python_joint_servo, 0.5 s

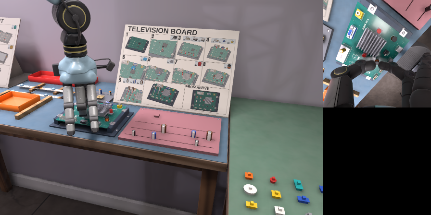R joints -12 40 -27 123 46 25 105, 596 -90 39, 3 2 -100, -91 -41 -4, 5, tips 0 -16 158, 30 121 161, 0 13 160, -30 119 162. Torso joints 527. Camera -27 -426 379, 89 14 -43, 16 -99 2
arm.servo_j([-0.211, 0.699, -0.463, 2.142, 0.795, 0.444, 1.829])
arm.gripper.move(0.005)
arm.move_thumb(0.000, -0.016, 0.158)
arm.move_index(0.030, 0.121, 0.161)
arm.move_middle(0.000, 0.013, 0.160)
arm.move_ring(-0.030, 0.119, 0.162)
torso.move(0.527)

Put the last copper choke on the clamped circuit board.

arm.servo_j([-0.203, 0.707, -0.453, 2.139, 0.800, 0.437, 1.817])
arm.gripper.move(0.002)
arm.move_thumb(0.000, -0.014, 0.157)
arm.move_index(0.030, 0.121, 0.160)
arm.move_middle(0.000, 0.011, 0.159)
